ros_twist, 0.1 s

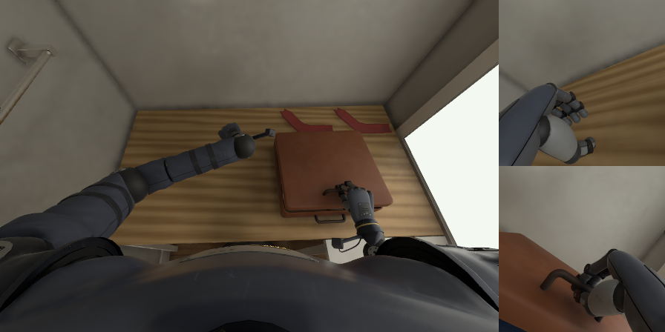R 335 -318 968, 66 3 -75, 75 3 66, 0, tips 16 46 122, 24 54 126, 5 49 123, -10 43 56, -22 42 51. L 543 55 967, 18 5 -98, -90 -40 -19, 31, tips 14 -24 124, 21 -70 125, 4 -70 125, -12 -70 121, -28 -72 110. Base. Head 0 63. Camera 114 -1 1587, 45 0 -89, 0 -100 0

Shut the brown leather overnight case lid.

right_twist: {linear: {x: -0.006, y: 0.000, z: -0.027}, angular: {x: -0.01, y: -0.04, z: 0.01}}
right_gripper: {position: 0.000}
right_thumb: {thumb_x: 0.000, thumb_y: 0.000, thumb_z: 0.000}
right_index: {index_x: 0.000, index_y: 0.000, index_z: 0.000}
right_middle: {middle_x: 0.000, middle_y: 0.000, middle_z: 0.000}
right_ring: {ring_x: 0.000, ring_y: 0.000, ring_z: 0.000}
right_little: {little_x: 0.000, little_y: 0.000, little_z: 0.000}
left_twist: {linear: {x: 0.000, y: 0.000, z: 0.000}, angular: {x: 0.00, y: 0.00, z: 0.00}}
left_gripper: {position: 0.031}
left_thumb: {thumb_x: 0.000, thumb_y: 0.000, thumb_z: 0.000}
left_index: {index_x: 0.000, index_y: 0.000, index_z: 0.000}
left_middle: {middle_x: 0.000, middle_y: 0.000, middle_z: 0.000}
left_ring: {ring_x: 0.000, ring_y: 0.000, ring_z: 0.000}
left_little: {little_x: 0.000, little_y: 0.000, little_z: 0.000}
cmd_vel: {linear: {x: 0.000, y: 0.000}, angular: {z: 0.00}}
head: {pan: 0.00, tilt: 0.00}
